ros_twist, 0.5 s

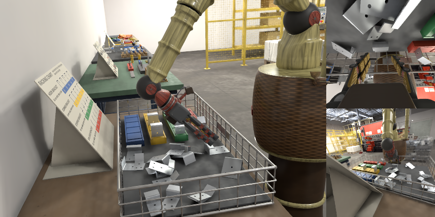R 368 288 90, -65 -30 -70, 43 -90 0, 72. Base. Camera 264 1210 500, 26 -91 -31, -97 -25 -6

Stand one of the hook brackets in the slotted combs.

twist: {linear: {x: 0.001, y: 0.001, z: -0.065}, angular: {x: 0.00, y: -0.01, z: 0.00}}
gripper: {position: 0.032}
cmd_vel: {linear: {x: 0.000, y: 0.000}, angular: {z: 0.000}}
